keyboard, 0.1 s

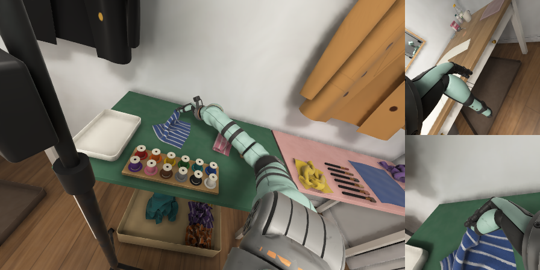R -10 417 648, -88 47 8, 16 14 98, 0, tips 9 39 101, 17 33 102, 3 51 103. L -542 333 32, 0 100 0, 89 0 -45, 81, tips 13 10 103, 18 -89 104, 3 -89 105. Base. Head -55 30. Camera 501, 17 63 76, 97 -26 0

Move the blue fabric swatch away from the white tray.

R> d5 f4
